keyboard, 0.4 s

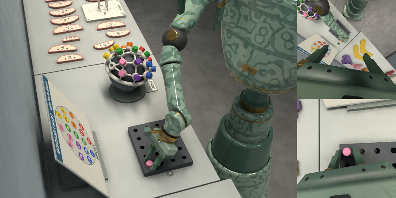R 30 1113 838, -44 87 -23, -46 0 89, 37. L 150 547 910, 0 100 0, 74 0 -67, 110. Base. Camera 1959, 1 69 73, 100 -2 0

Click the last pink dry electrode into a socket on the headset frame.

R> r2 x25
